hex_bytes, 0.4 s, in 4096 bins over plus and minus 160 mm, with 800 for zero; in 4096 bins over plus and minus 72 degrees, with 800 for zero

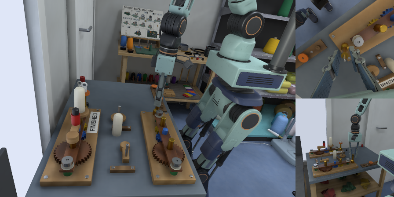R 95 354 693, -1 100 0, -19 0 -98, 27. Base. Camera 447, 7 46 89, 99 -15 0

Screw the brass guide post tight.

8028087FC806803541CE5800800800
